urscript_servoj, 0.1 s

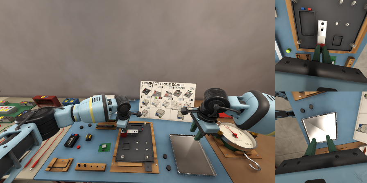R joints 95 59 -84 120 -92 92 150, 388 -265 186, 1 1 -100, 100 1 1, 33. L joints 86 24 -89 90 77 -86 -33, 471 90 82, -1 0 -100, -99 15 1, 8. Torso joints 506. Base. Camera 118 3 601, 84 3 -55, 3 -100 0
servoj([1.6512, 1.0244, -1.4627, 2.0945, -1.6073, 1.6064, 2.6264]) # right
rq_move(178) # right
servoj([1.5034, 0.4135, -1.5453, 1.5621, 1.3488, -1.4945, -0.5706]) # left
rq_move(237) # left
set_torso([0.506])
set_base([0.000, 0.000, 0.0000])

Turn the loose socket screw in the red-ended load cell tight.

servoj([1.6505, 1.0233, -1.4634, 2.0935, -1.6077, 1.6061, 2.6263]) # right
rq_move(179) # right
servoj([1.5130, 0.4194, -1.5597, 1.5698, 1.3598, -1.4837, -0.9422]) # left
rq_move(243) # left
set_base([0.000, 0.000, 0.0001])
